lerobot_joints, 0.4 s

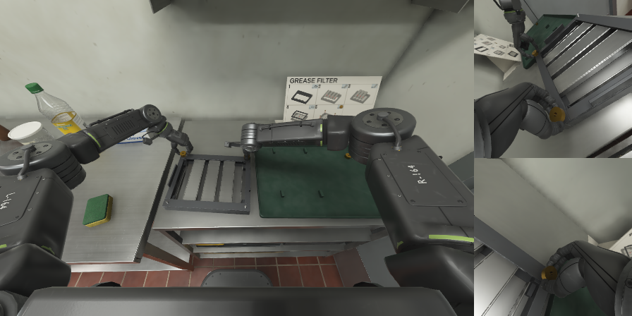R joints 89 20 -112 90 56 -65 92, 567 -42 53, -11 2 -99, 98 -14 -11, 21, tips 14 23 104, 20 56 105, 6 56 105, -8 34 49, -18 34 44. L joints 77 41 -91 61 116 -66 -75, 586 237 54, 0 12 -99, -6 99 12, 20, tips 13 -24 104, 20 -57 105, 4 -55 105, -8 -33 49, -18 -33 44. Torso joints 789. Base. Head 0 50. Camera 131 2 574, 63 0 -77, 0 -100 0
{"right_j1.pos": 88.6, "right_j2.pos": 19.8, "right_j3.pos": -111.6, "right_j4.pos": 89.5, "right_j5.pos": 55.5, "right_j6.pos": -65.1, "right_j7.pos": 91.9, "right_grip.pos": 25, "right_thumb_x.pos": 14.2, "right_thumb_y.pos": 22.9, "right_thumb_z.pos": 104.0, "right_index_x.pos": 20.2, "right_index_y.pos": 56.3, "right_index_z.pos": 104.9, "right_middle_x.pos": 5.8, "right_middle_y.pos": 55.8, "right_middle_z.pos": 105.2, "right_ring_x.pos": -8.0, "right_ring_y.pos": 33.7, "right_ring_z.pos": 48.6, "right_little_x.pos": -17.9, "right_little_y.pos": 34.1, "right_little_z.pos": 43.8, "left_j1.pos": 77.0, "left_j2.pos": 40.7, "left_j3.pos": -91.3, "left_j4.pos": 61.5, "left_j5.pos": 115.6, "left_j6.pos": -65.7, "left_j7.pos": -75.1, "left_grip.pos": 25, "left_thumb_x.pos": 12.8, "left_thumb_y.pos": -23.5, "left_thumb_z.pos": 104.1, "left_index_x.pos": 19.9, "left_index_y.pos": -57.4, "left_index_z.pos": 105.1, "left_middle_x.pos": 4.4, "left_middle_y.pos": -54.6, "left_middle_z.pos": 104.5, "left_ring_x.pos": -7.9, "left_ring_y.pos": -33.4, "left_ring_z.pos": 48.6, "left_little_x.pos": -17.8, "left_little_y.pos": -33.2, "left_little_z.pos": 43.7, "t1.pos": 788.7, "forward.pos": 0.0, "left.pos": 0.0, "turn_left.pos": 0.0, "pan.pos": 0.0, "tilt.pos": 50.4}

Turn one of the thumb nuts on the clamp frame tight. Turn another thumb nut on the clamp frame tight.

{"right_j1.pos": 89.9, "right_j2.pos": 17.4, "right_j3.pos": -113.0, "right_j4.pos": 88.5, "right_j5.pos": 57.0, "right_j6.pos": -70.1, "right_j7.pos": 102.2, "right_grip.pos": 7, "right_thumb_x.pos": 12.5, "right_thumb_y.pos": 37.1, "right_thumb_z.pos": 100.0, "right_index_x.pos": 18.9, "right_index_y.pos": 50.9, "right_index_z.pos": 103.5, "right_middle_x.pos": 5.1, "right_middle_y.pos": 49.6, "right_middle_z.pos": 102.4, "right_ring_x.pos": -8.9, "right_ring_y.pos": 35.4, "right_ring_z.pos": 47.1, "right_little_x.pos": -17.9, "right_little_y.pos": 35.0, "right_little_z.pos": 43.1, "left_j1.pos": 76.8, "left_j2.pos": 37.7, "left_j3.pos": -90.0, "left_j4.pos": 56.1, "left_j5.pos": 117.7, "left_j6.pos": -73.0, "left_j7.pos": -86.6, "left_grip.pos": 6, "left_thumb_x.pos": 11.8, "left_thumb_y.pos": -35.4, "left_thumb_z.pos": 101.1, "left_index_x.pos": 18.9, "left_index_y.pos": -49.3, "left_index_z.pos": 103.1, "left_middle_x.pos": 4.9, "left_middle_y.pos": -48.7, "left_middle_z.pos": 102.5, "left_ring_x.pos": -7.9, "left_ring_y.pos": -34.4, "left_ring_z.pos": 47.7, "left_little_x.pos": -17.8, "left_little_y.pos": -34.2, "left_little_z.pos": 42.8, "t1.pos": 785.3, "forward.pos": 0.1, "left.pos": 0.0, "turn_left.pos": 0.0, "pan.pos": 0.1, "tilt.pos": 50.4}
